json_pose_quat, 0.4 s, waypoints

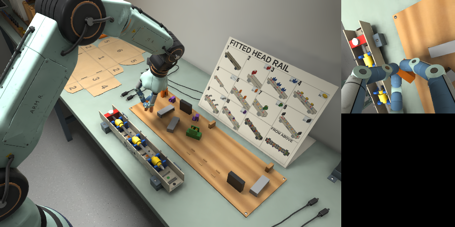R 504 72 109, -13 35 -93, 39 -84 -37, 6, tips 0 -7 143, 12 4 145, -12 3 145. Base. Camera -44 -484 752, 57 46 -67, 61 -79 -2
{"arm": {"position": [0.504, 0.072, 0.109], "rotation": [0.189, -0.959, -0.209, 0.027], "gripper": 0.006, "thumb": [0.000, -0.007, 0.143], "index": [0.012, 0.004, 0.145], "middle": [-0.012, 0.003, 0.145]}, "base": [0.000, 0.000, 0.000]}

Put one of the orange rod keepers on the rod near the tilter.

{"arm": {"position": [0.454, 0.072, 0.119], "rotation": [0.139, -0.889, -0.434, 0.045], "gripper": 0.000, "thumb": [0.000, -0.003, 0.141], "index": [-0.004, 0.000, 0.137], "middle": [0.003, 0.000, 0.137]}, "base": [-0.001, 0.000, 0.000]}
